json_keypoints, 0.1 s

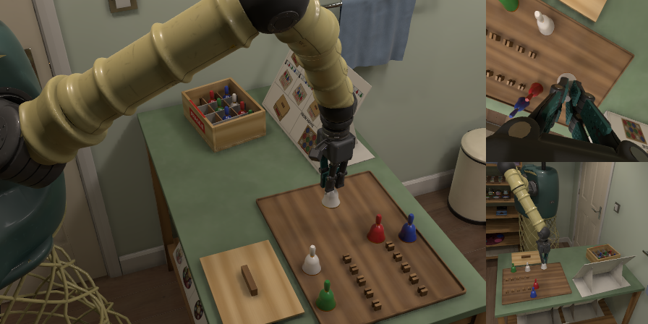R 698 -429 168, 1 0 -100, 26 97 0, 8. Base. Camera -191 -1130 1125, 51 59 -62, 74 -67 -4
{"arm": {"points": [697.5, -429.6, 287.6, 694.8, -443.0, 167.5, 702.1, -415.8, 167.6]}, "base": [0.0, 0.0, 0.000]}

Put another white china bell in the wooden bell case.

{"arm": {"points": [708.8, -381.8, 310.8, 705.6, -394.5, 190.8, 712.3, -369.1, 190.8]}, "base": [-0.1, 0.1, 0.000]}
